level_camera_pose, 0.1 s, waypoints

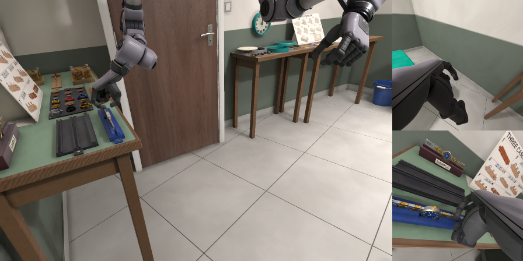R -335 298 775, -3 100 -2, -99 -3 -13, 4, tips 15 33 108, 22 61 111, 5 44 74, -11 40 66, -27 37 60. L 293 139 584, -63 77 9, 5 -7 100, 32, tips 15 -14 109, 24 -79 111, 5 -43 74, -11 -40 66, -27 -38 59. Base. Camera 1197, -3 47 88, 100 6 0
R416575444497600498401497487004t500500500i500500500m500500500r500500500l500500500 L573535396437577509505493600032t500500500i500500500m500500500r500500500l500500500 B500500500

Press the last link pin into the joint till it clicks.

R410568447497600499401497487015t500492501i500509499r500501500 L573535396437577509505492600032r500500499
